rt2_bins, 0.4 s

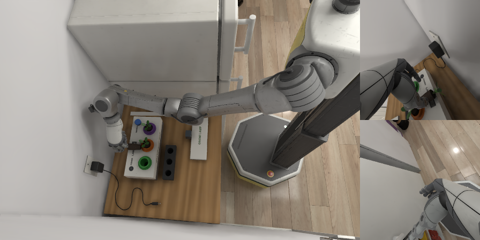R 119 -189 803, 81 51 -29, 7 -58 -81, 104, tips 9 -10 133, 25 112 135, 7 113 135, -11 113 131. L 664 514 1061, -6 -7 -100, 41 -91 4, 30, tips 13 -19 134, 16 -82 135, 7 -47 80, -11 -43 72. Base. Camera 182 645 2046, 27 -30 -92, -90 -41 -13

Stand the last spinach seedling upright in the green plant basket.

0 128 128 128 128 128 128 0 128 128 128 128 128 128 128 128 128 128 128 128 129 129 123 121 133 129 182 128 128 128 128 128 128 128 128 128 128 128 128 128 128 128
